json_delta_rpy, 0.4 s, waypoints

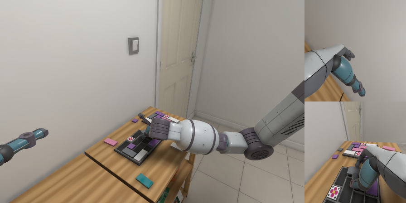R 690 -289 36, 57 -16 -81, -27 -96 0, 14, tips 24 32 133, 27 79 136, 9 54 83. L 814 227 383, 36 -93 -9, -93 -37 8, 119, tips 21 13 152, 30 -130 154, 6 -130 154. Camera 455 361 596, 27 -85 -46, -95 -31 2

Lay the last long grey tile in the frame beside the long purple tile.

{"right": {"position": {"x": 0.9, "y": -0.7, "z": -12.3}, "grip": 0.10, "thumb": {"thumb_x": -0.2, "thumb_y": 0.7, "thumb_z": -0.5}, "index": {"index_x": 0.4, "index_y": -2.6, "index_z": -1.0}, "middle": {"middle_x": 0.0, "middle_y": 0.0, "middle_z": 0.2}}, "left": {"position": {"x": -0.2, "y": 0.1, "z": 0.1}}}
